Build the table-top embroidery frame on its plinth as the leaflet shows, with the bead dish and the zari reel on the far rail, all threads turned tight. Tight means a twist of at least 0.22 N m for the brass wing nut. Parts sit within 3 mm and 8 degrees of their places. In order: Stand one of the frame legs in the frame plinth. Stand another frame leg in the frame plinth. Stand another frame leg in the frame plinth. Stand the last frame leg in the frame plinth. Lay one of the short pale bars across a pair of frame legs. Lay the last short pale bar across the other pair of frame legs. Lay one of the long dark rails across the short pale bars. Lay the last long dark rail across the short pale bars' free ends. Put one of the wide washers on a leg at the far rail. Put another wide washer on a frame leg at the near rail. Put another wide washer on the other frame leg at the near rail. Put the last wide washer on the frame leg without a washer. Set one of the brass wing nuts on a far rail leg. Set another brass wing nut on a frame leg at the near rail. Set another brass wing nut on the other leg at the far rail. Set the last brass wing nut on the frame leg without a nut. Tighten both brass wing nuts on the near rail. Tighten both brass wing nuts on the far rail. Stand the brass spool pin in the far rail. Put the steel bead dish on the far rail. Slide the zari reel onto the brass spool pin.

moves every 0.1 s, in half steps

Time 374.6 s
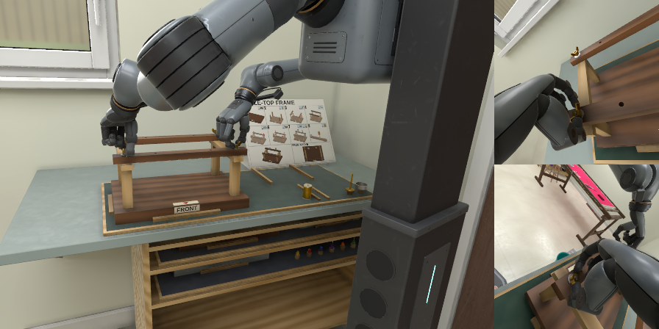C517 R493560487498600498430498429007t517529608i525563609m506544575r487540566e586494545 L424559459499600503562503421008t518470608i525436609m506456575r487460567e480502359

R502498499497578503500t501501500e563570475 L501498502502578499500
R503496501499574503500 L501498502502574499500t499499499e426380514
R503496501501572502500t501501499 L498498501502570499500e440416528
R500498500501568502500 L496498502502566499500e462468529
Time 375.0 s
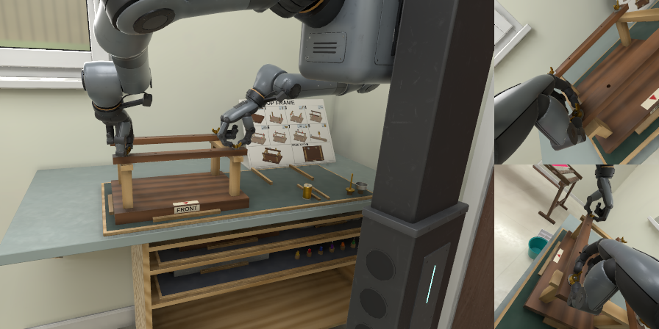C517 R493560487497600498403497475007t517530608i525563609m506544575r487540566e597509538 L424559460500600503514503401007t517470607i525437609m506456575r487460567e466480360

R502498499501568502500t501501499i500500499 L499496503502568499500
R502498499503580501500 L502496504502580499500i500501500
R502500499503598501500 L504496505501600497500
R504500498500612500500e468572394 L504496505501614497500
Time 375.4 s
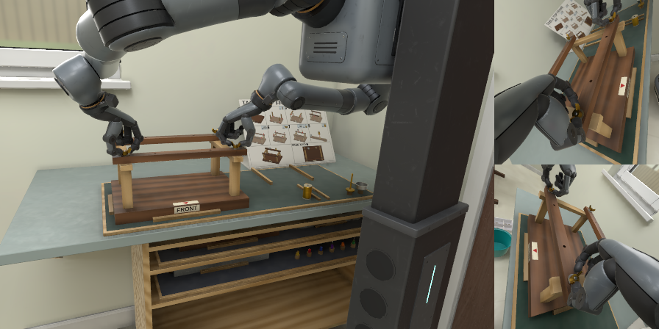C517 R494560488496600500407496537007t517530607i525563608m506544575r487540566e599524523 L424559460501600504452504412007t517470607i525437609m506456575r487460567e461486368

R504498498500620500500t501502500 L504496505501622497500t500499500
R504498498502622499500t501501500 L504496505501624497500
R503498497504622498500t501503499i500498499m500499499r500500499e423526379 L506496504500622500500e459514604
R504498494504596498500i500497499m500500497r500500497 L505496502500596500500
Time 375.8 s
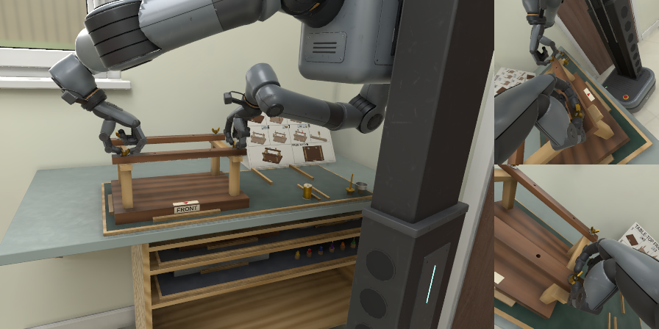C517 R494560487498600503468497595006t517531607i525562608m506544574r487540566e587534498 L425559460503600502402504480007t517471608i525438609m506456575r487460567e452493389

R503498497502548499500 L503496501497548499500i500501500
R500498500502486499500m500500497r500500497 L501496502497488499500
R499494503502428499500m500500497r500500497e541492576 L501492502498428501500
R499488503500392500500t500501500m500500497 L500488500500392500500e531484409
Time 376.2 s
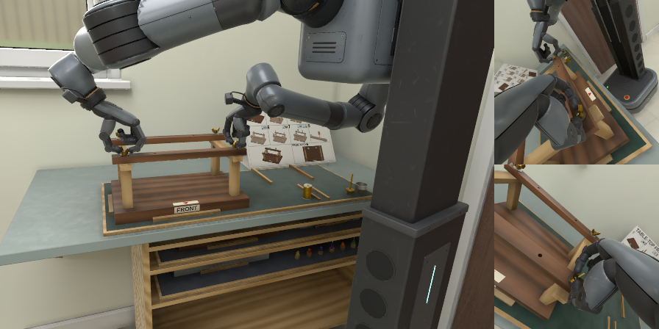C517 R494559487498600503448496585003t518532607i525560607m506544570r487540562e587534499 L425558461503600502409504458006t517470608i525438609m506456575r487460567e452492388

R499482503500382500500t499498501i500502501m500500505r500500504 L497482499501382502500i500499500
R499480503500380500500t499497501m500500505 L497480497501380502500
R496480502500382500500i500502501e543434612 L497480497500382500500t500501500
R496482500498392501500t500499500m500500501e524426603 L497484497500394500500
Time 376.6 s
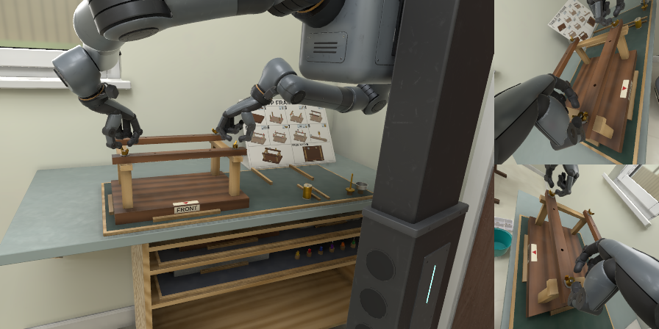C517 R494555487496600502401496515007t517530608i525562608m506544574r487540566e598524523 L424555460501600503474503404007t517470607i525437609m506456575r487460567e460483368

R496488502498414501500r500500501e509432577 L499490498503416501500
R498494501497432499500 L502496499503432501500e515446474
R497498499497438499500 L503500501503440501500e527502471
R497498499497436499500 L504500500501438502500e542558467
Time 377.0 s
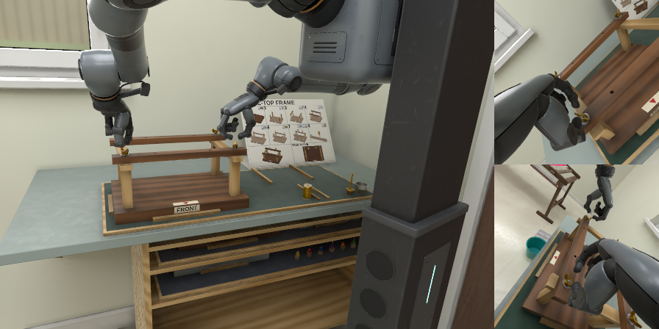C517 R493555487497600499407497464007t517530607i525562609m506544575r487540567e598510537 L424554460500600504524503403007t517470607i525437609m506456575r487460567e465473360

R497498497498432501500 L504498498501432502500
R497498499498428501500 L502498499501428502500
R499500498499424498500 L502500499501424502500
R499502498499414498500e434450508 L503500501499414503500
